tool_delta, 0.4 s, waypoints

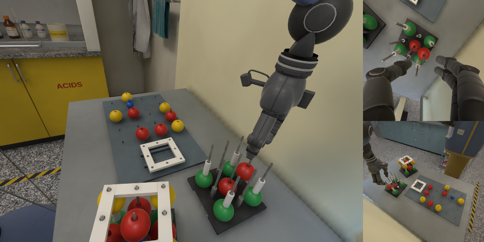R 213 269 304, 1 100 0, 62 -1 78, 56, tips 0 -40 176, 15 38 178, -15 38 178. Base. Camera 471, 5 59 81, 100 -9 0

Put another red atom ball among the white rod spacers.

R587488489501500487501t500500500i500500500m500500500 B500500500
